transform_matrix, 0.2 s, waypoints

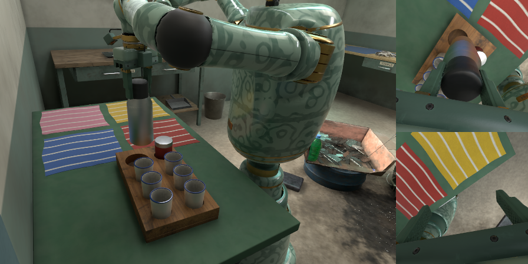R 406 -388 1062, 5 0 -100, 0 -100 0, 110. L 456 104 1063, -2 0 -100, -71 -70 1, 53. Base. Camera 383 805 1297, -13 -88 -45, -99 11 6
right matrix: 0.999 0.000 0.050 0.406 0.000 -1.000 0.003 -0.388 0.050 -0.003 -0.999 1.062; gripper: 0.110
left matrix: 0.702 -0.712 -0.017 0.456 -0.713 -0.702 -0.003 0.104 -0.010 0.015 -1.000 1.063; gripper: 0.053
base: 0.000 0.000 0.000

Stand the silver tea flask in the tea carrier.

right matrix: 0.999 0.000 0.050 0.405 0.000 -1.000 0.003 -0.389 0.050 -0.003 -0.999 1.062
left matrix: 0.707 -0.707 -0.011 0.467 -0.707 -0.707 -0.001 0.107 -0.007 0.009 -1.000 1.043; gripper: 0.043
